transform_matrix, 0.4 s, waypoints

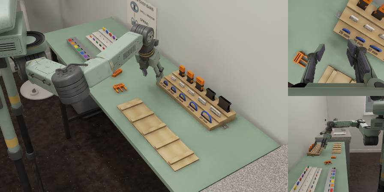R 699 -27 92, 25 27 -93, 74 -67 0, 58. Base. Camera 355 -1206 901, 20 77 -60, 97 -25 0
matrix: 0.623 0.741 0.250 0.699 0.689 -0.672 0.273 -0.027 0.370 0.002 -0.929 0.092; gripper: 0.058
base: 0.000 0.000 0.000

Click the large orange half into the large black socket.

matrix: 0.352 0.936 0.007 0.627 0.936 -0.352 0.019 0.016 0.020 0.000 -1.000 0.079; gripper: 0.059
